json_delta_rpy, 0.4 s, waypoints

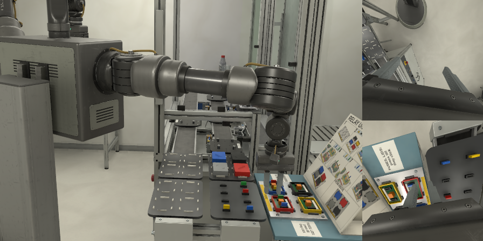R 357 -586 78, 0 -1 -100, -49 87 -1, 27. L 376 292 437, 0 0 -100, 0 100 0, 110. Base. Camera -731 -928 598, 82 52 -26, 54 -84 2

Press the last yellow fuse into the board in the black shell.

{"right": {"position": {"x": -98.2, "y": 101.5, "z": -6.3}, "rotation": {"roll": 0.2, "pitch": 0.3, "yaw": 0.0}, "grip": 0.26}, "left": {"position": {"x": -0.4, "y": 0.5, "z": 0.0}, "rotation": {"roll": 0.0, "pitch": -0.1, "yaw": 0.0}}}
